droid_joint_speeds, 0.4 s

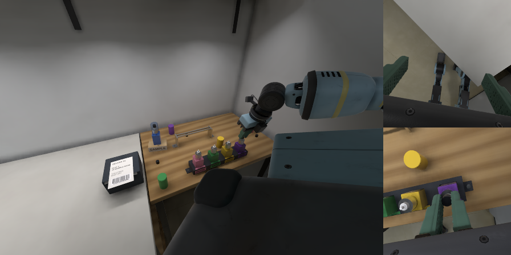R joints 95 137 -72 135 92 -62 38, 232 -568 115, 25 -17 -95, -56 -83 0, 14. L joints 151 34 -90 105 118 -99 73, 442 134 272, 0 0 -100, 0 -100 0, 110. Torso joints 340. Head -57 34. Camera 183 -74 459, 45 -69 -57, -84 -54 0

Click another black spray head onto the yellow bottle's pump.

[0.00, 0.01, 0.02, 0.00, 0.03, -0.01, -0.01, 0.77, 0.00, 0.00, 0.00, 0.00, 0.00, 0.00, 0.00, 0.00, 0.000, 0.00, 0.00]
